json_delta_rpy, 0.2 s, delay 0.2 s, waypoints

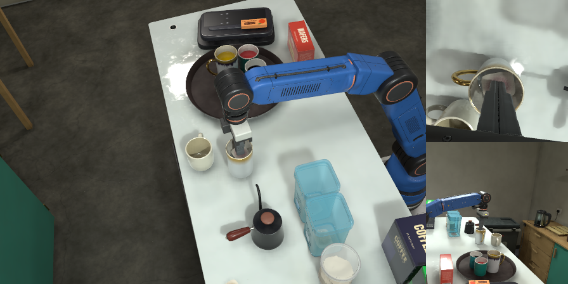R 976 -23 112, 0 1 -100, -6 100 1, 0. Camera 1115 729 1238, -5 -58 -81, -97 22 -10

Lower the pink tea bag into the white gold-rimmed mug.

{"arm": {"position": {"x": -1.0, "y": 0.6, "z": -29.5}, "rotation": {"roll": 0.0, "pitch": 0.3, "yaw": 0.6}}}
